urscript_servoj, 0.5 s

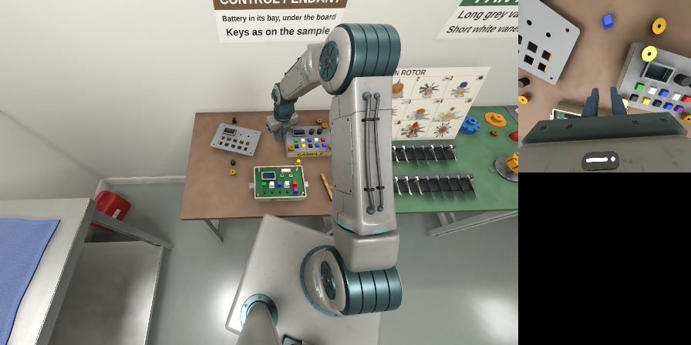R joints -25 47 8 97 -10 37 -4, 522 272 91, -1 0 -100, 67 -74 0, 20. Torso joints 572. Base. Camera -15 172 785, 45 16 -88, 33 -94 0
servoj([-0.4312, 0.8205, 0.1393, 1.6987, -0.1679, 0.6454, -0.0785])
rq_move(208)
set_torso([0.572])
set_base([0.000, 0.000, 0.0000])

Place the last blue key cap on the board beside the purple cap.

servoj([-0.4459, 1.0871, 0.1844, 1.1766, -0.2130, 0.8992, -0.2463])
set_base([0.000, 0.000, 0.0002])
